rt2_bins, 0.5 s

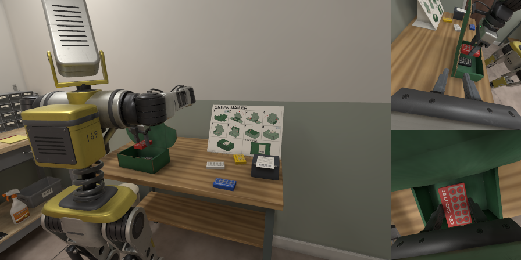R 419 23 123, 17 -4 -99, -22 -97 0, 54. L 530 203 210, -19 -79 -59, -97 22 1, 34. Base. Camera -550 -502 519, 93 22 -30, 22 -98 -5

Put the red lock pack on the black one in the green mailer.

0 128 127 77 128 128 128 142 128 128 128 128 128 128 176 128 128 128
